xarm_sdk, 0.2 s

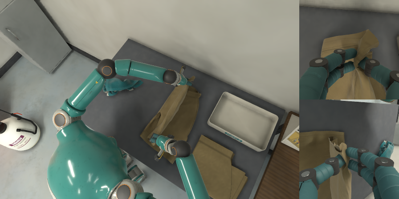R 322 -135 223, -14 58 -81, -18 78 59, 0, tips 0 -12 145, 12 3 146, -12 3 146. L 706 0 143, 53 -5 -84, 15 -98 15, 0, tips 0 21 143, 12 4 145, -12 3 143. Base. Camera 248 -315 1170, 20 34 -92, 72 -69 -10
right.set_servo_cartesian([322.0, -134.7, 222.6, 143.7, -0.2, -166.7])
right.set_gripper_position(0)
right.move_thumb(0.0, -12.4, 144.6)
right.move_index(11.5, 2.7, 145.9)
right.move_middle(-11.5, 3.2, 146.2)
left.set_servo_cartesian([706.1, -0.3, 143.4, 169.6, -30.8, 13.9])
left.set_gripper_position(0)
left.move_thumb(0.0, 20.6, 143.0)
left.move_index(11.5, 4.0, 144.6)
left.move_middle(-11.5, 3.4, 143.3)
base.move(0.0, 0.0, 0.0)

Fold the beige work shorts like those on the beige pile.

right.set_servo_cartesian([326.0, -156.7, 205.9, 145.0, -0.5, -166.7])
right.move_thumb(0.0, 17.2, 126.7)
right.move_index(11.5, -19.1, 132.6)
right.move_middle(-11.5, -19.4, 132.9)
left.set_servo_cartesian([710.8, -12.8, 132.4, 169.1, -30.0, 14.2])
left.move_thumb(0.0, -4.4, 131.2)
left.move_index(11.5, 23.0, 132.3)
left.move_middle(-11.5, 19.9, 133.1)
base.move(0.0, 0.1, 0.0)
